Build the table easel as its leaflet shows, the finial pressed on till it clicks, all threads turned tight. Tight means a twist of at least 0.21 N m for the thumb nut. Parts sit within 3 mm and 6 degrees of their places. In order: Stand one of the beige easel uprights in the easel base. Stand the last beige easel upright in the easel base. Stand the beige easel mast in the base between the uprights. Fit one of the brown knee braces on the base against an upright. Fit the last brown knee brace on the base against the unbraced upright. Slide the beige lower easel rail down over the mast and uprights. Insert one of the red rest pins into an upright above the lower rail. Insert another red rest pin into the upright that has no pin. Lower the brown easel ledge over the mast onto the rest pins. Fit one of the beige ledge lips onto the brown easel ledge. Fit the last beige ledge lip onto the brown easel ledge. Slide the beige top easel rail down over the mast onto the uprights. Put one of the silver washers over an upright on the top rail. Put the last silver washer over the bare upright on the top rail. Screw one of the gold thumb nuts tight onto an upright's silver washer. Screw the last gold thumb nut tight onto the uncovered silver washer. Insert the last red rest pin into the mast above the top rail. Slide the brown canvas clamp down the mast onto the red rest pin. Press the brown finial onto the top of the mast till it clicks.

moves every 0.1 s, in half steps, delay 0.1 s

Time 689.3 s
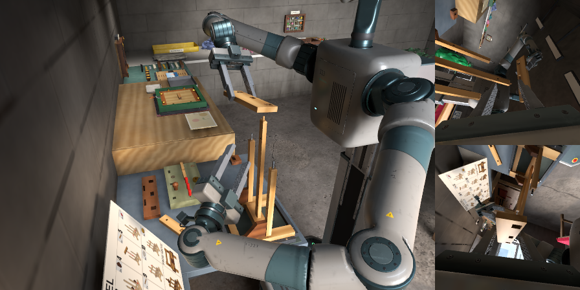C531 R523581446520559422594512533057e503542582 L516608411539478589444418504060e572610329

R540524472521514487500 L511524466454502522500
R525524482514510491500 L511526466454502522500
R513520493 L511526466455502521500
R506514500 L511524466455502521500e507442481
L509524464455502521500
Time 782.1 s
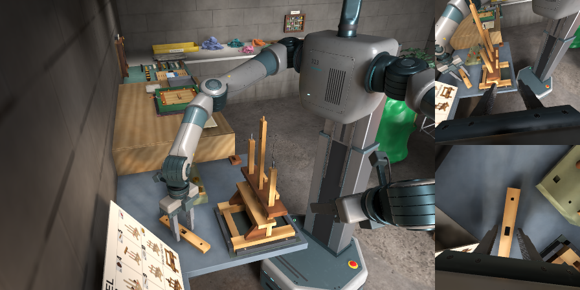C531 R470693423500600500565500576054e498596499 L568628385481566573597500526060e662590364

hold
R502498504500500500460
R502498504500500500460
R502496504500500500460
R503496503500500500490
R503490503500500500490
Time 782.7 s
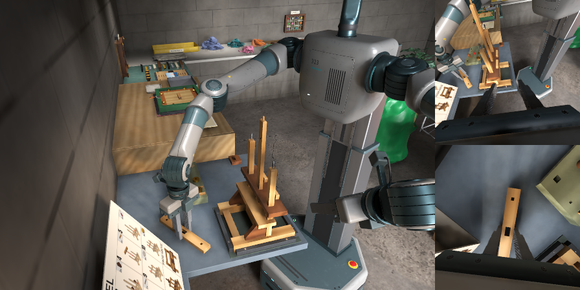C531 R470693423500600500565500576031e498596499 L568628385481566573597500526060e662590364

R503478503500500500490
R504454504499502499500
R510426507499504499500
R520400508500508500500
R529378511500512500500
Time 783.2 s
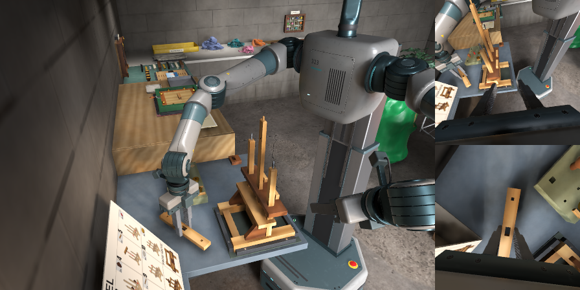C531 R471685423500600500566500575031e494589502 L568628385481566573597500526060e662590364

R537366510500514500500
R541360512501516499500e483404520 Le490502499
R543358510501516499500e492404514
R544358512501518499500e497406511
R543358510500518497500
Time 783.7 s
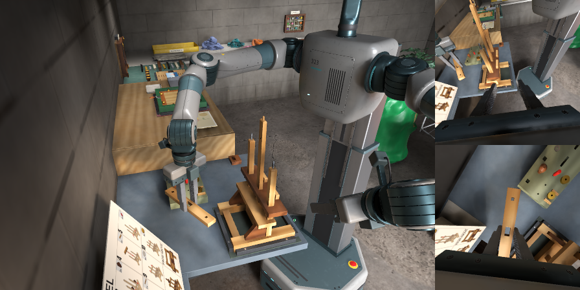C531 R478657424499600500574501568031e489568508 L568628385481566573597500526060e662590364

R541358512500518497500
R544360512500518497500
R544360512500518500500
R547360512500518500500
R547360512500516500500
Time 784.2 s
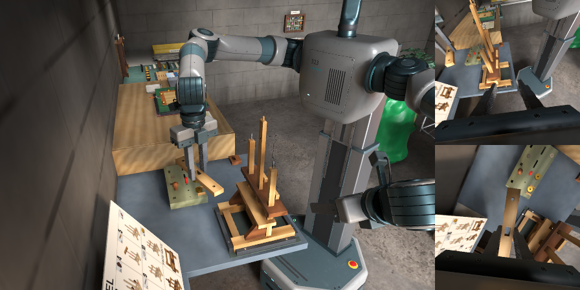C531 R487628426500600500582500557031e490549512 L568628385481566573597500526060e662590364

R548362513501516499500e528420502
R551364513501516499500
R557366513500518500500
R561368514500518500500
R570374517500518500500
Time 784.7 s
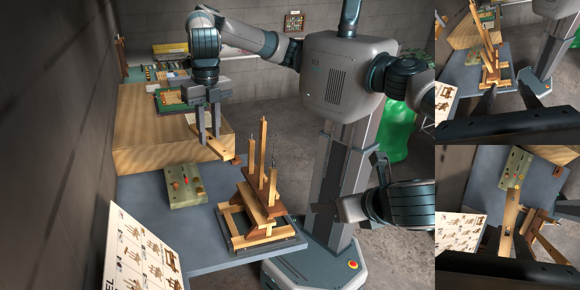C531 R498600428500600500588500547031e496532514 L568628385481566573597500526060e662590364

R582384518500516500500
R597402520500516500500
R612428524501516499500e541440501
R619460526501518499500
R619496526501518499500
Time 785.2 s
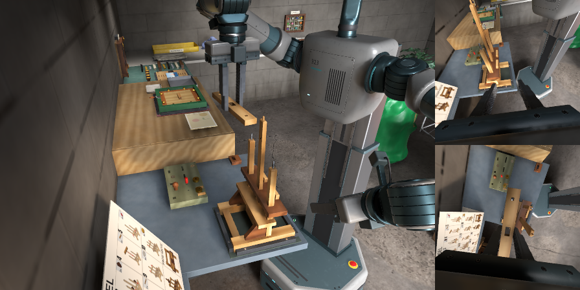C531 R517579432500600500594501535031e504518516 L568628385481566573597500526060e662590364

R601526522500516500500
R573548517500512497500
R543550513500508497500 L500498503
R520538508
R509522505
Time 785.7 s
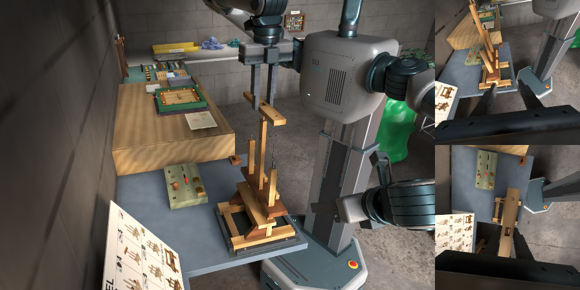C531 R534585435500600500597500526031e505517516 L568628385481566573597500526060e662590364

hold
R502502504
hold
hold
hold
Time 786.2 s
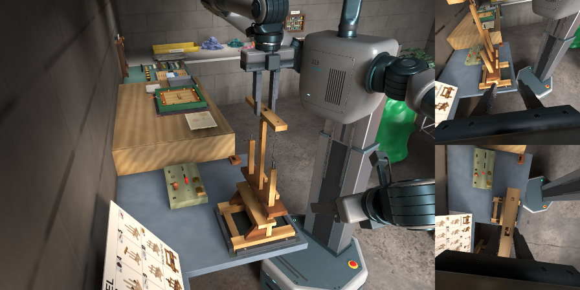C531 R534587435501600500597499526031e505517515 L568628385481566573597500526060e662590364

hold
hold
R502498504
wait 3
R500500503
R500502503
R500504503
R502508504
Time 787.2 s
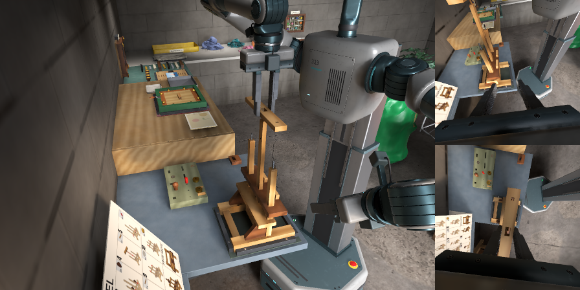C531 R534588435501600500597499526031e505518515 L568628385481566573597500526060e662590364

R502510504
R502512504
R500512503
R500512503
R500512503
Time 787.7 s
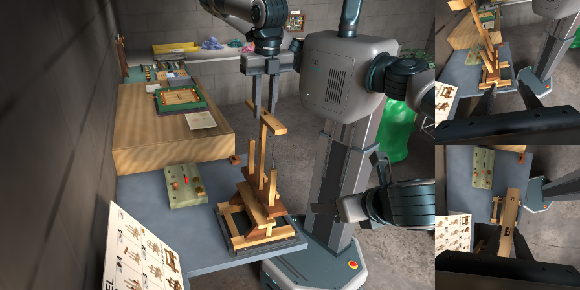C531 R534591435501600500597499526031e504519515 L568628385481566573597500526060e662590364

R502512504
R502514504
R502512504
R502508504
hold
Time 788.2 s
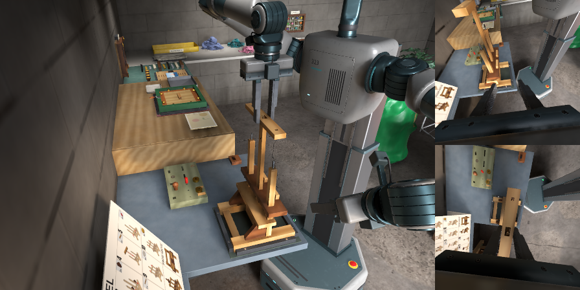C531 R534594435500600500597500526031e503520514 L568628385481566573597500526060e662590364

hold
hold
R500506503
R500516503
R501536501
R501552501
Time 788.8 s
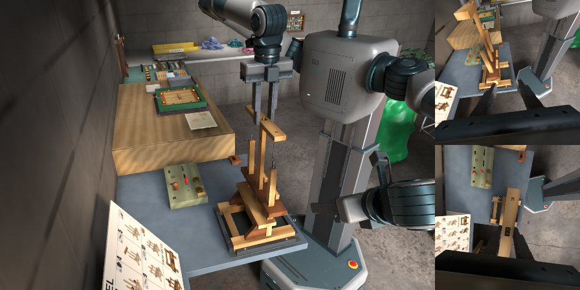C531 R534596435501600500597499526031e503522514 L568628385481566573597500526060e662590364

R500566503e493526485
R502570504e491530483
R502562504499500501500
R502548504
R502532504
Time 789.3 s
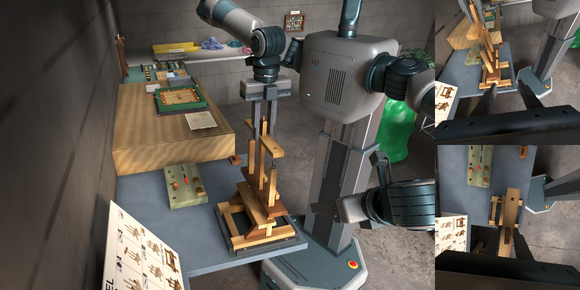C531 R534609434500600500597500526031e501527512 L568628385481566573597500526060e662590364

R500518503
hold
hold
hold
hold
hold
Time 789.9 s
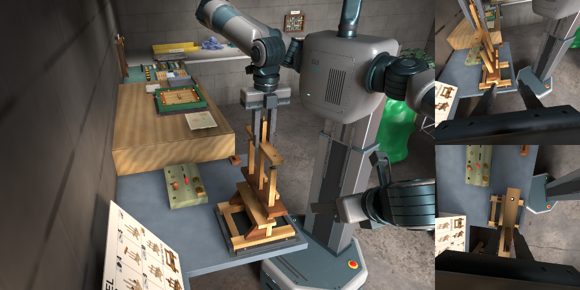C531 R534613434500600500597500526031e501528511 L568628385481566573597500526060e662590364

hold
R500498506
R500500506
R500504506
R500508506
R502512504
R500512503
R500512503
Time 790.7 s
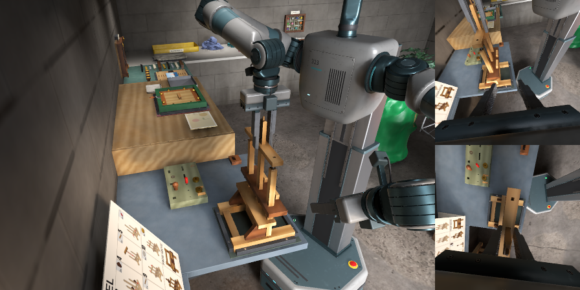C531 R534615435500600500597500526031e500529511 L568628385481566573597500526060e662590364

R500512503
R502512504
R502512504
R500512503
R500512503
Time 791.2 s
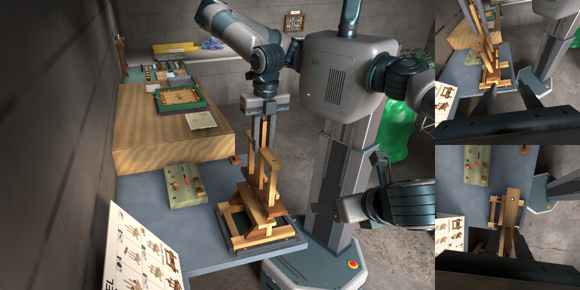C531 R534618435500600500597500526031e500530510 L568628385481566573597500526060e662590364

R500512503
R502508504
hold
hold
hold
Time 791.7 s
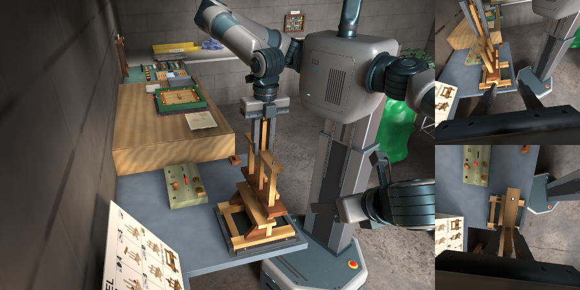C531 R534619435500600500597500526031e499531510 L568628385481566573597500526060e662590364

R500500503500500500510
hold
R500500503
hold
R502496504
R502486504
R500474503
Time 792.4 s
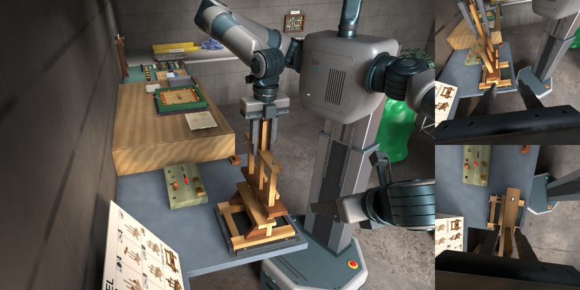C531 R534620435500600500597500526041e499531510 L568628385481566573597500526060e662590364

R500452503
R500432503
R500414503
R502406504
R502404504e519458512
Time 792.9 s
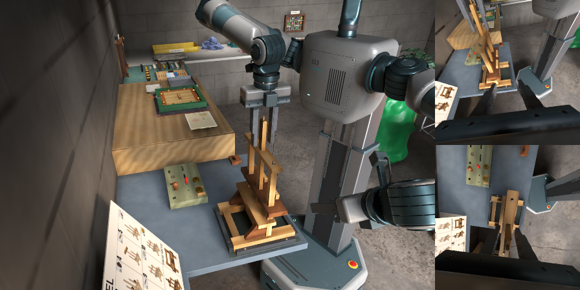C531 R534608435500600500597500526041e501525512 L568628385481566573597500526060e662590364

R500402506500500500489e521458512
R497402509e519460515
R492404517e513464521
R475414537e499468538
R457428559
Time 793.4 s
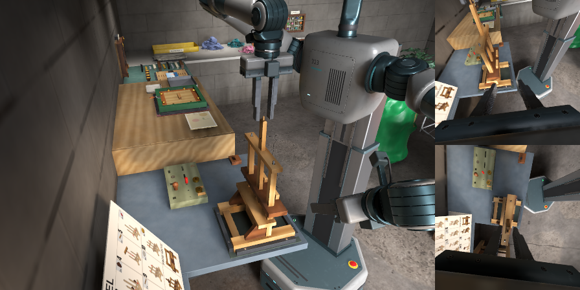C531 R533588436500600500597500526030e504516518 L568628385481566573597500526060e662590364

R438450582
R426470598
R420490606
R419504611e449516606
R422524608e451524606
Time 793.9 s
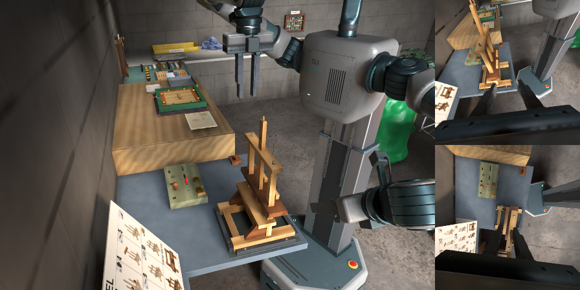C531 R519580453500600500597500526030e495515538 L568628385481566573597500526060e662590364

R423540604e453534601
R429558598e454544594
R433572591e455552587
R438586585e458558579
R442594578e461564573
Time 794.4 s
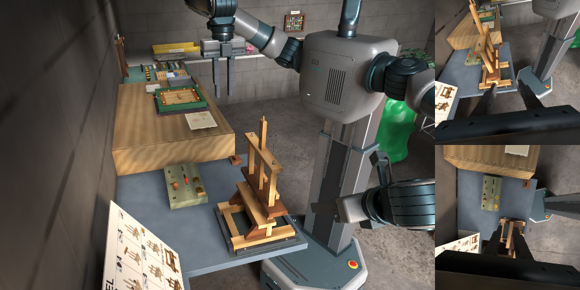C531 R504590473500600500597500526030e485524559 L568628385481566573597500526060e662590364

R446602573e465566566
R451606569e469568562
R453612566500500500500e473568557
R456614563e476568554
R457614559
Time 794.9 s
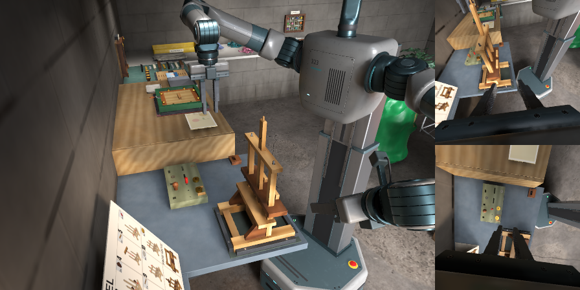C531 R492613488500600500597500526030e479538573 L568628385481566573597500526060e662590364

R459616557
R460618556
R460620556
R462620555e490566537
R462618555
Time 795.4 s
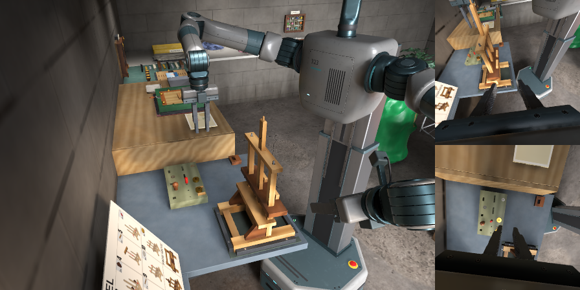C531 R483638499500600500597500526030e475553583 L568628385481566573597500526060e662590364

R463618553
R462618552
R462620552
R464618552e499558521
R467608546
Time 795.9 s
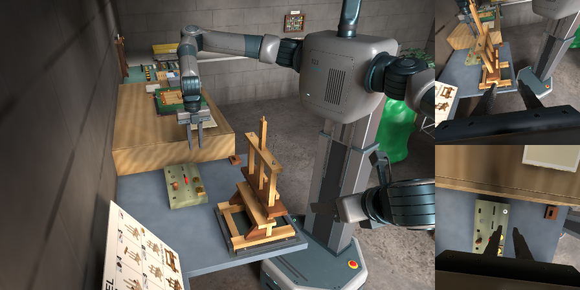C531 R475663509500600500597500526030e474566590 L568628385481566573597500526060e662590364

R475590537
R482562524
R492538514
R496518507
hold
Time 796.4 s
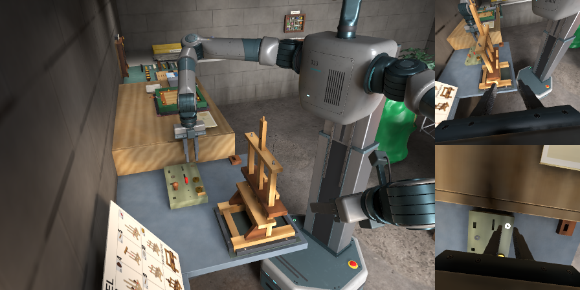C531 R470679515500600500597500526030e474573591 L568628385481566573597500526060e662590364

R501502501
hold
hold
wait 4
R501498499
hold
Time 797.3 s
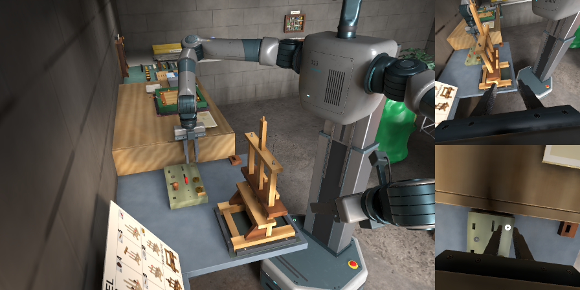C531 R470680515500600500597500526030e474573591 L568628385481566573597500526060e662590364

hold
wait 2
R503504503
R503508503
R503512503
R502514504
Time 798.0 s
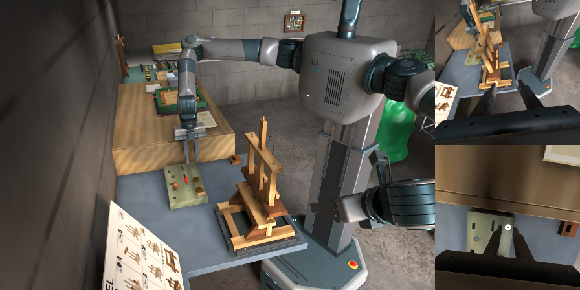C531 R471681515500600500597500526030e474574591 L568628385481566573597500526060e662590364

R502514504
R503514503
R501514501
R501514501
R501512501
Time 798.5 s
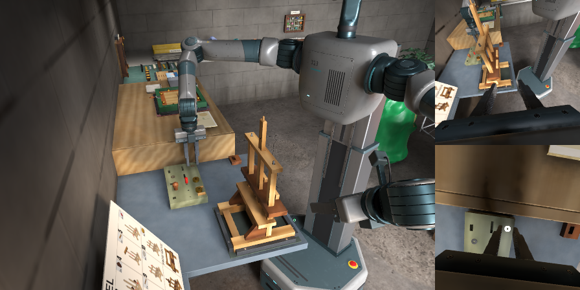C531 R471684515500600500597500526030e474576590 L568628385481566573597500526060e662590364

R501512501
R501512501
R500512503
hold
R501498501
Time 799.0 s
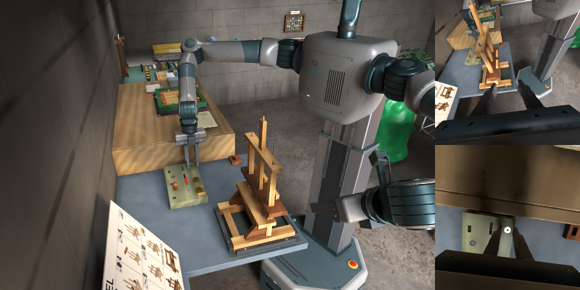C531 R471686515500600500597500526030e474577590 L568628385481566573597500526060e662590364

hold
hold
hold
hold
hold
R500498503500500500470
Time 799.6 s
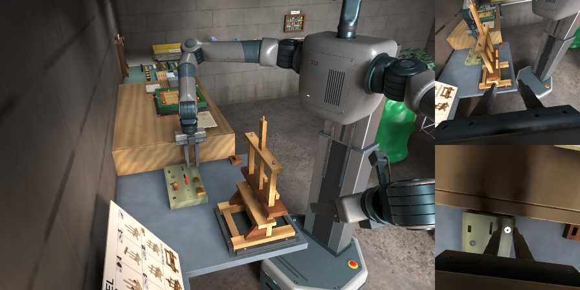C531 R471686515500600500597500526030e474577590 L568628385481566573597500526060e662590364

hold
hold
hold
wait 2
R501488501
R501474499
